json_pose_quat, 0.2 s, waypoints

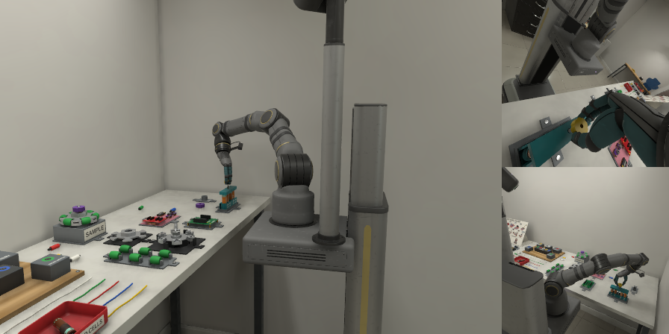R 360 -292 112, 0 -1 -100, -36 93 -1, 19, tips 12 22 104, 20 55 105, 5 54 105. Base. Camera -117 1267 436, 24 -96 -16, -97 -24 0
{"arm": {"position": [0.360, -0.292, 0.112], "rotation": [0.001, 0.185, -0.983, 0.003], "gripper": 0.019, "thumb": [0.012, 0.022, 0.104], "index": [0.020, 0.055, 0.105], "middle": [0.005, 0.054, 0.105]}, "base": [0.000, 0.000, 0.000]}

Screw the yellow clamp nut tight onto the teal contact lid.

{"arm": {"position": [0.360, -0.292, 0.105], "gripper": 0.005, "thumb": [0.015, 0.041, 0.099], "index": [0.018, 0.045, 0.102], "middle": [0.005, 0.046, 0.102]}, "base": [0.000, -0.001, 0.000]}
